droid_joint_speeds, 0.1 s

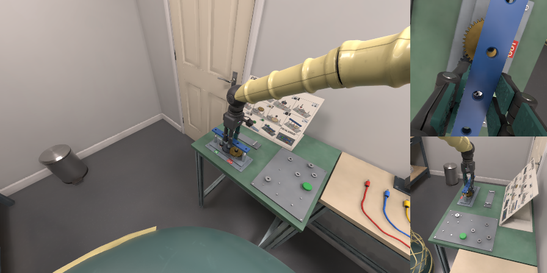R joints 123 -10 55 91 -50 -55 -6, 624 298 109, 1 1 -100, -99 12 0, 30. Torso joints 655. Camera 115 51 641, 57 45 -69, 63 -78 0

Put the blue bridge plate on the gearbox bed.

[-0.02, 0.00, 0.00, 0.00, -0.02, 0.00, -0.08, 1.00, 0.000]
